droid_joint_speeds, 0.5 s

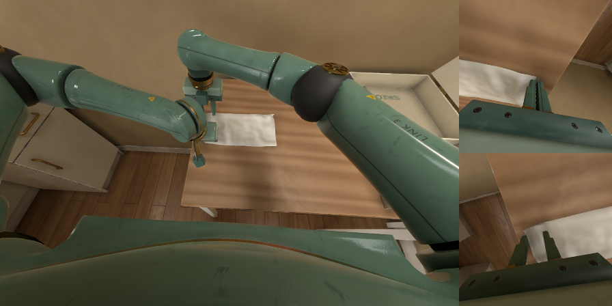R joints 90 -13 -88 50 110 -104 -83, 542 102 35, 2 0 -100, -1 -100 0, 30. L joints 97 32 -109 127 79 -95 131, 442 106 16, 38 0 -92, 0 100 0, 3. Torso joints 246. Base. Head 3 64. Camera 168 4 459, 44 3 -90, 6 -100 0

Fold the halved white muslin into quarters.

[-0.07, 0.04, -0.01, -0.01, -0.04, 0.04, -0.06, 0.72, 0.00, 0.00, 0.00, 0.00, 0.00, 0.00, 0.00, 0.98, 0.000, 0.000, 0.000, 0.000, 0.00, 0.00]
